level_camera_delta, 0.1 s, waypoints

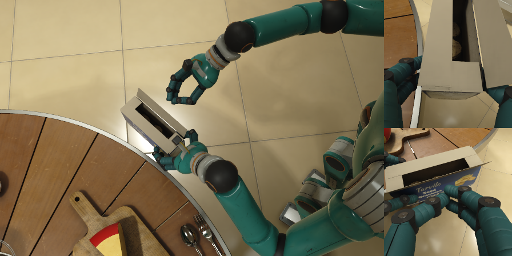R -51 909 427, -67 64 -36, -47 0 88, 0, tips 0 -6 145, 12 3 146, -12 3 146. L -67 967 317, -54 65 53, 69 -1 72, 56, tips 0 40 146, 12 -33 147, -12 -33 147. Camera 1043, -1 94 35, 100 1 0

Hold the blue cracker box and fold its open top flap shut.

R490520490500500501501t500501499i500499500m500499500 L500499499500499501486t500488499i500509499m500509499
